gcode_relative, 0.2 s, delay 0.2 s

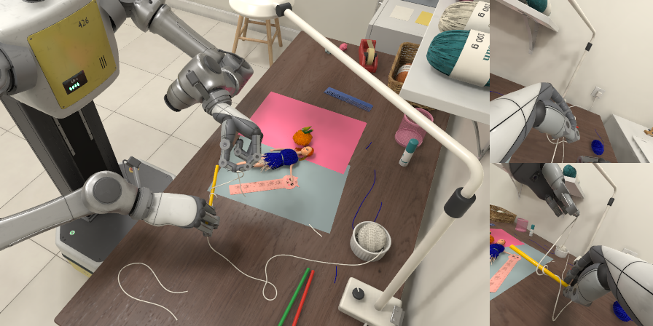R 620 -186 127, 24 34 -91, 92 23 33, 3, tips 17 41 134, 25 60 135, 6 61 135, -11 56 132. L 665 -124 261, 28 -81 -51, -94 -33 1, 0, tips 19 -46 122, 20 -56 122, 7 -48 68, -11 -47 60. Camera 904 -530 833, -31 58 -76, 88 48 0

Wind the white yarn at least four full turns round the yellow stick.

T1 G91 G1 X0.0 Y0.0 Z0.0 A0.0 B0.0 C0.0 S0.0
T2 G91 G1 X32.5 Y19.4 Z-25.3
